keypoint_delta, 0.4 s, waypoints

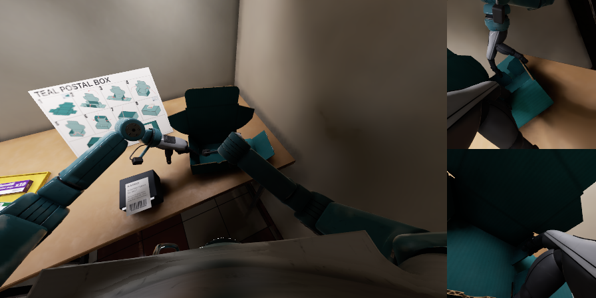R 40 508 355, 2 100 7, 22 -7 97, 96, tips 13 -13 122, 21 105 123, 4 107 124. L -167 515 329, 4 100 2, -96 5 -28, 67, tips 15 9 124, 15 -108 123, 6 -40 69. Base. Head -6 54. Camera 1416, 0 81 59, 100 0 0

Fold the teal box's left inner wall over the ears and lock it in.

R499500501500500500501500500t502503501i500501500m500501500 L486520488526503511502495507t500503499i501528506m499487512 B500500500
